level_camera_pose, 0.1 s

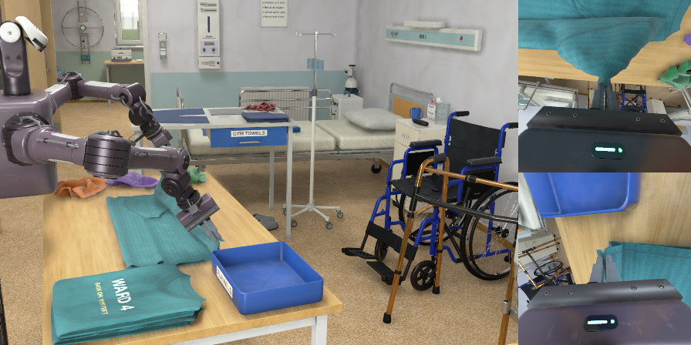R -124 623 1540, 49 85 19, -80 53 -30, 4. L -308 515 2001, 50 85 19, -35 0 94, 3. Base. Camera 1530, 0 27 96, 100 0 0
R469656635549585519420553470004 L423629750550585519465500594003 B500500500

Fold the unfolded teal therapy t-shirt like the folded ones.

R471656636547586518419551470000 L428630752553583520465499594005
